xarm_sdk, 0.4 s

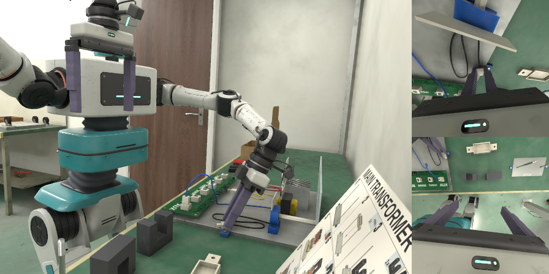R 304 -215 330, 0 0 -100, 0 -100 0, 128. L 499 44 20, -34 -25 -91, 60 -80 0, 20. Base. Camera 830 -628 364, -52 84 -15, 85 53 4
right.set_servo_cartesian([304.4, -214.8, 330.2, -180.0, 0.0, 0.0])
right.set_gripper_position(850)
left.set_servo_cartesian([499.4, 43.9, 20.3, -179.8, 24.8, 37.2])
left.set_gripper_position(130)
base.move(0.0, 0.0, 0.0)

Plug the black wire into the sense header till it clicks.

left.set_servo_cartesian([496.0, 46.3, 57.0, -180.8, 24.1, 35.8])
left.set_gripper_position(0)
base.move(-0.2, 0.0, 0.0)
